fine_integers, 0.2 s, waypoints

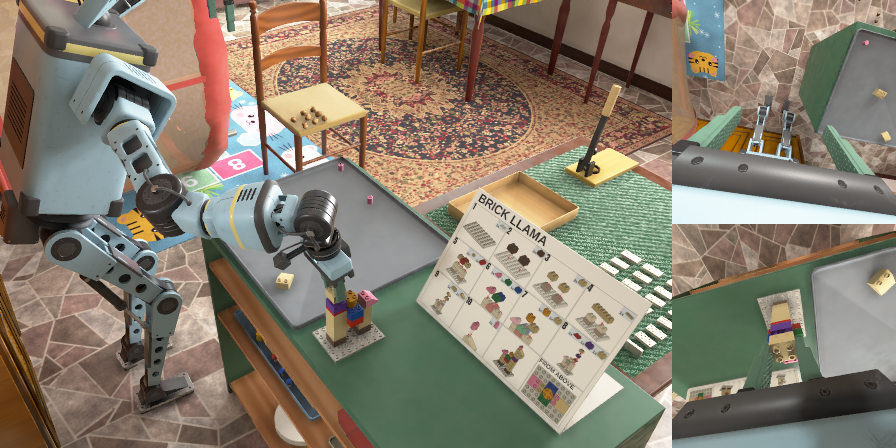R 264 -818 159, 19 0 -98, 0 100 0, 30. L 431 17 417, 0 0 -100, 0 -100 0, 110. Base. Camera -220 -1573 1036, 43 66 -62, 84 -54 0
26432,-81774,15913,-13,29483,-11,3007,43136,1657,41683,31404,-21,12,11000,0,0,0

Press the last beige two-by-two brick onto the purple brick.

26432,-81774,15113,-18,29463,-28,27,43081,1605,41625,31410,-4,-2,11000,-8,-5,1
